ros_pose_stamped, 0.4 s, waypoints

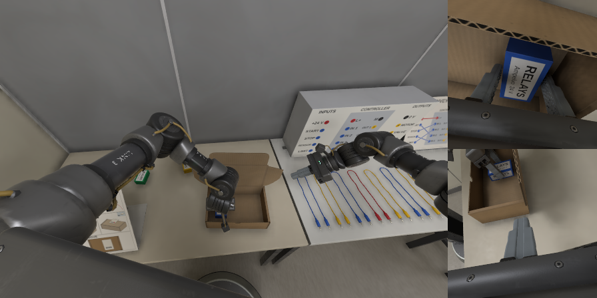R 567 -172 954, -17 75 -64, 97 22 0, 0. L 434 105 809, 31 8 -95, -23 97 1, 58. Base. Camera 126 17 1544, 65 16 -74, 23 -97 0
right_pose: {position: {x: 0.5673, y: -0.1716, z: 0.9541}, orientation: {x: -0.564, y: -0.708, z: -0.263, w: 0.333}}
right_gripper: {position: 0.0000}
left_pose: {position: {x: 0.4339, y: 0.1048, z: 0.8090}, orientation: {x: -0.112, y: 0.981, z: 0.021, w: 0.158}}
left_gripper: {position: 0.0579}
base: {forward: 0.0000, left: 0.0000, turn_left: 0.000}

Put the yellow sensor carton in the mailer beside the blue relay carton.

right_pose: {position: {x: 0.5676, y: -0.1712, z: 0.9540}, orientation: {x: -0.564, y: -0.708, z: -0.263, w: 0.333}}
left_pose: {position: {x: 0.4340, y: 0.1062, z: 0.8081}, orientation: {x: -0.113, y: 0.981, z: 0.020, w: 0.158}}
left_gripper: {position: 0.0557}
